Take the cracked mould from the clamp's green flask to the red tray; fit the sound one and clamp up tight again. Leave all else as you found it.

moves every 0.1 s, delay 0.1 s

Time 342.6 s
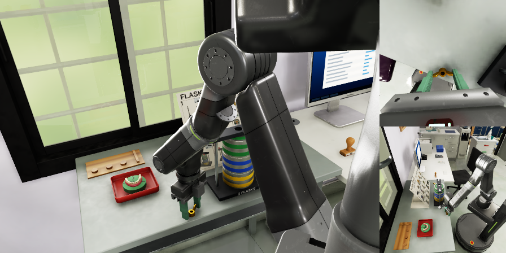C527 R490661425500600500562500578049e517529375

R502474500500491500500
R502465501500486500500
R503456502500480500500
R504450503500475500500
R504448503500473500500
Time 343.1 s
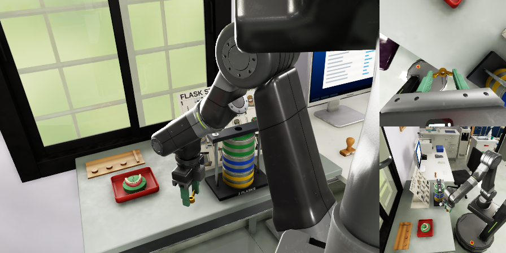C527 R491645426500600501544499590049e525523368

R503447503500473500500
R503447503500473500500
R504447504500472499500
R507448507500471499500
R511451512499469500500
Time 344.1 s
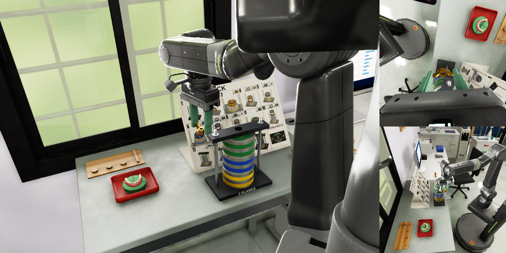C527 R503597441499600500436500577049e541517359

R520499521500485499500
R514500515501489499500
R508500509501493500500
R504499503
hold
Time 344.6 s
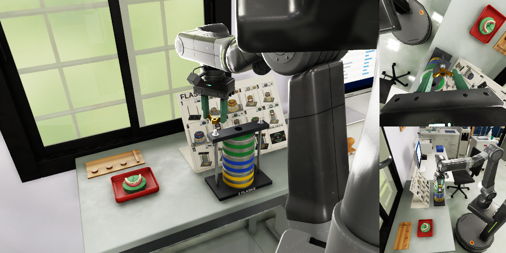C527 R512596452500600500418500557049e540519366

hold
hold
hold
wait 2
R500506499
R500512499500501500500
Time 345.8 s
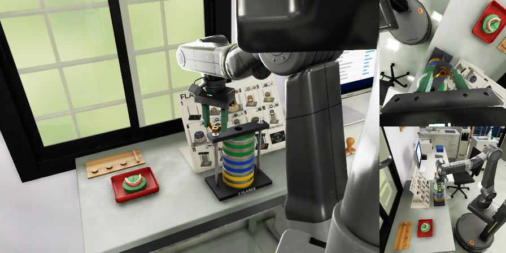C527 R512604452500600500418500558049e539520367

R500501499
hold
hold
R500499498500500500513
hold
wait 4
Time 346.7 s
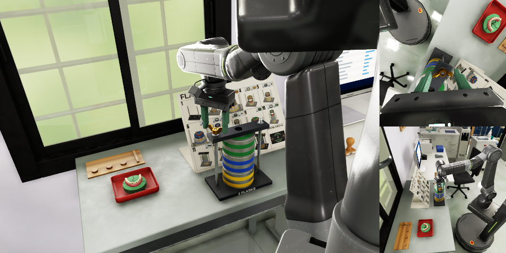C527 R512605452500600500418500558062e539520368

R503499504
R506499510
R503498514
R496497513
R488497502
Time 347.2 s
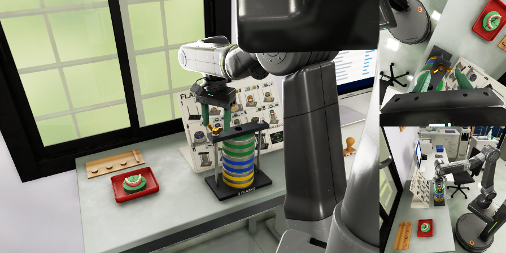C527 R513605456500600500418500558062e538521371

R483499483500499500500
R478499479500498500500
R472499490500498500500
R477500508500498500500
R490500523500498501500
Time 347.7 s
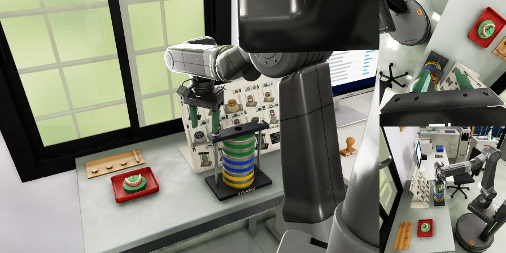C527 R502604452501600500417500556063e535521370

R506500528500498501500
R521500523500498501500
R527499508500498501500
R525499489501497500500
R513499475
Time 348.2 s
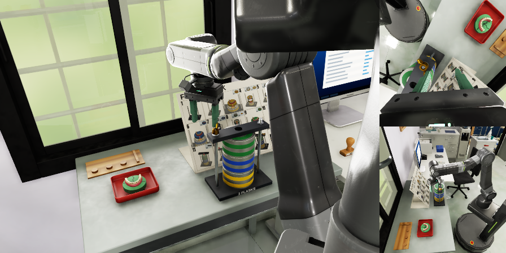C527 R506605463499600499415500553061e534524377

R497499469500498499500
R483500474499497500500
R473500487
R476499505500498500500
R486500522500498500500
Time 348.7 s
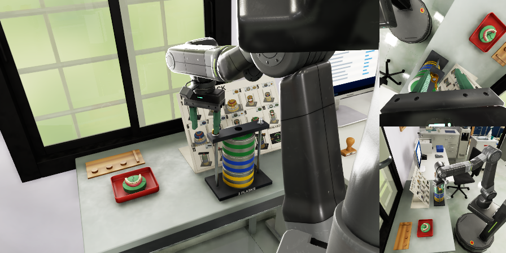C527 R503605451500600500413500549062e536521369

R502500528500498500500
R518500525500498500500
R527500511500498501500
R527500493500498501500
R515499477501497500500
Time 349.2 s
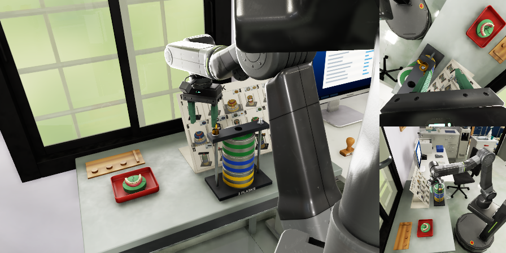C527 R505605462500600499411500545061e534524377

R500499468
R485499472500498499500
R474499484499498500500
R475500502499498500500
R484500520500498500500
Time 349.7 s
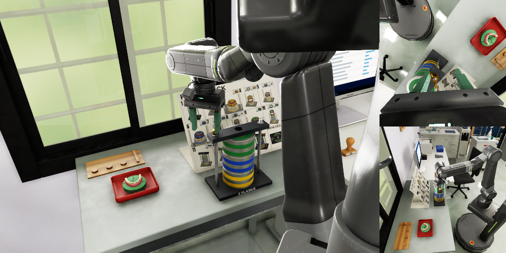C527 R503605451500600500409500541062e536520368

R499500528500498501500
R515500526500498501500
R525500515501497501500
R527500496501497500500
R518499480501498500500
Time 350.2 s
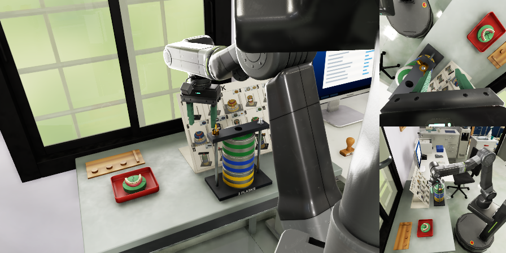C527 R504605461500600499407500538061e534524377

R504499469500498500500
R489500470500497499500
R477500481
R474500499499498500500
R481500518499498501500
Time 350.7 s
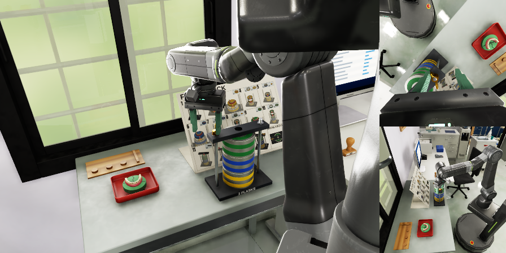C527 R503605450500600501406500534062e536520367

R495500527500498501500
R512500528500498500500
R523499517500498500500
R527500499501498501500
R520499482501497500500
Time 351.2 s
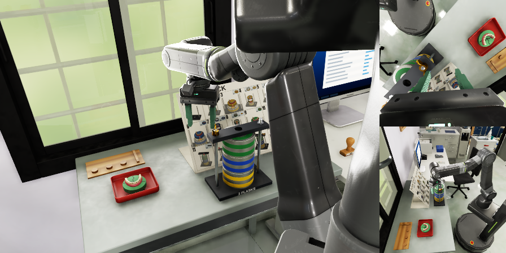C527 R503606461500600499405500530061e533524376

R508499470
R503500473500498500500
R510500487
R513500500
R509501504
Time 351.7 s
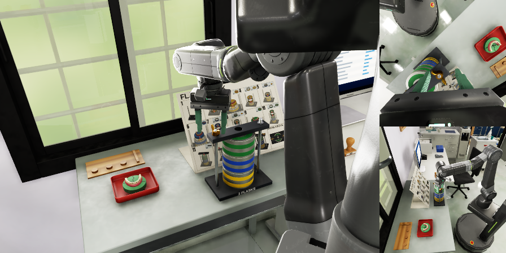C527 R510606451499600500404499526062e539520367

R504501502
hold
hold
R501490499
R503481500500501499500
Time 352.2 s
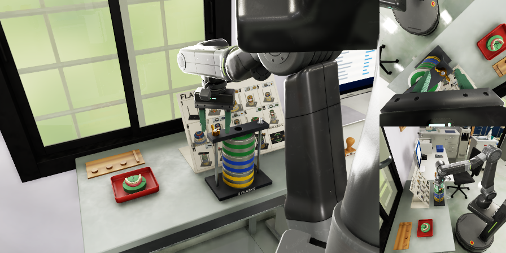C527 R512606453500600500404500527062e539520368

R516480507500505499500
R531485515500510500500
R542492520500514501500
R546497522500515500500
R547502522500515500500
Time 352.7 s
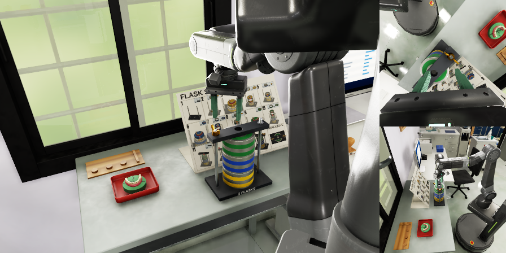C527 R524598459500600500408500540062e542520370

R547505522500516500500
R546511521500516499500
R544518520500516499500
R541525519501516500500
R538530518501516500500
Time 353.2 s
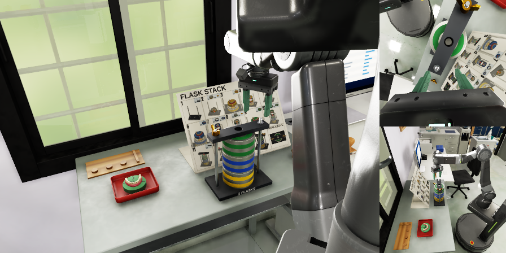C527 R549603472500600499424500565062e548524382

R535534516500516499500
R533536515500516499500
R532537514501515500500
R532536514501515500500
R532536515501515499500
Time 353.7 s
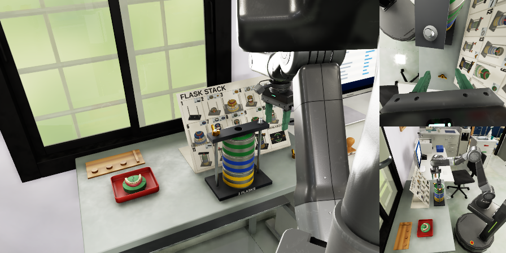C527 R568623482499600499448500585062e554532396

R532536515501515499500
R530533513500514500500
R527530511500512500500
R522525510501510500500
R517519507501508500500
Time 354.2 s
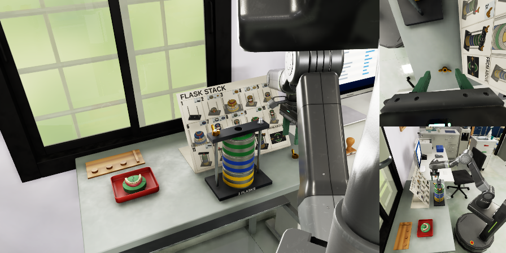C527 R585643490500600499473501596062e562543410

R512512504500506499500
R507507503500504499500
R503503501
hold
hold
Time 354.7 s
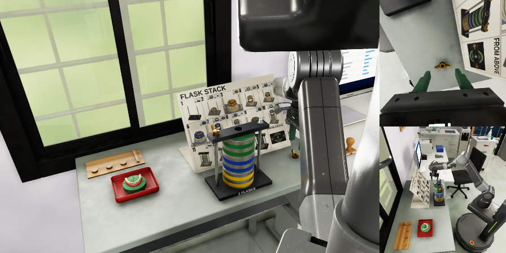C527 R590649493500600500483500598062e565548415

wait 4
R500498498
hold
hold
hold
R499507499500498500500
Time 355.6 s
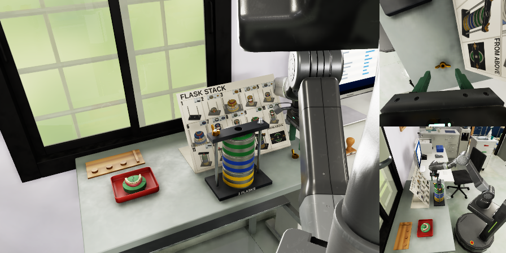C527 R590649493500600500482500598062e565548415

R499516498501497500500
R499522498
R500522499500499501500
R500517499
R500510499500500500468
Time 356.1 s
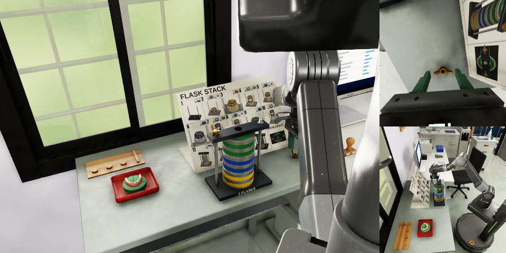C527 R590659493500600500479500598062e565551418

R500504499
R500502499
hold
hold
hold
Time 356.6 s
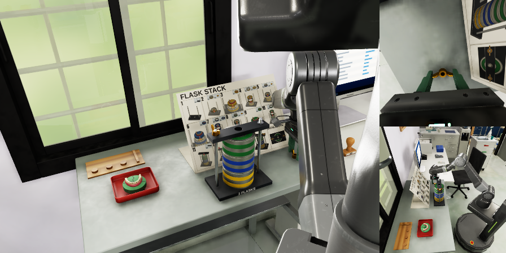C527 R590661493500600500479500598049e565552419

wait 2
R499493498
R497485497500498500500
R493477494500495500500
R488471492500493500500
R483465488500490500500
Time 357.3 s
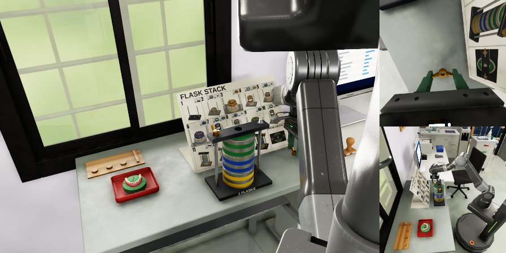C527 R588656492500600500476500597049e564549416

R479460486500488500500
R477458484500487500500
R476458484500487500500
R477457484500487500500
R477457485500487501500
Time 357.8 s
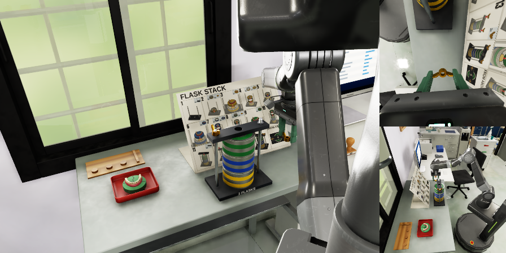C527 R577635484500600500455500589049e558536402

R477457485500486501500
R476458484499486500500
R476458484499488500500
R476459484500489500500
R477464484500489500500
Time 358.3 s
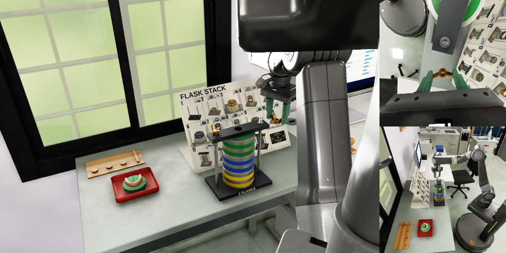C527 R564611476500600500434500575049e553527388

R477470484500489500500
R479479486500490501500
R482486487500491501500
R487493491500493500500
R491496494500496500500
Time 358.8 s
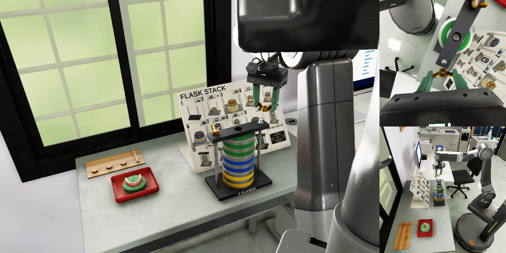C527 R552597468500600500420500560049e550522377

R496498496
hold
hold
hold
R501499499500499500500
hold
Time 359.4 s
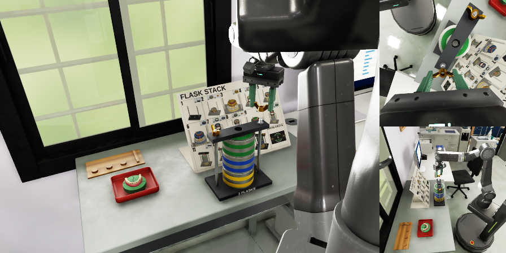C527 R549596467500600500418500557049e549521375

hold
R500506499
R499513498500499500500
R499515498
R500514498
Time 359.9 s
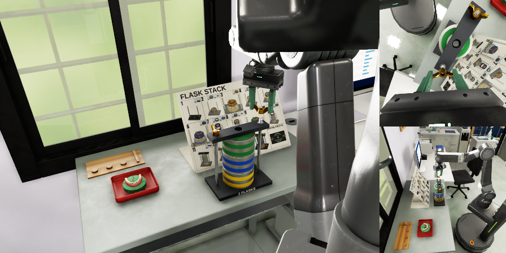C527 R549599467500600500417500556049e549522376

R501512499
R501509499
R500504499
R500501498
hold
